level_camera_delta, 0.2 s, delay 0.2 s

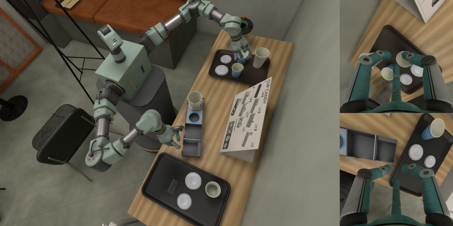R -105 918 280, 36 91 -19, -46 0 -89, 28, tips 0 -22 147, 19 11 146, -19 11 146. L 323 916 807, 37 91 -20, -69 13 -71, 30, tips 0 23 147, 20 -11 147, -20 -11 147. Base. Camera 1130, -13 89 44, 99 15 0

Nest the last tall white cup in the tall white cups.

R500500500500500500501t500500500i500500500m500500500 L542508523485463505500i500500500m500500500 B500500500
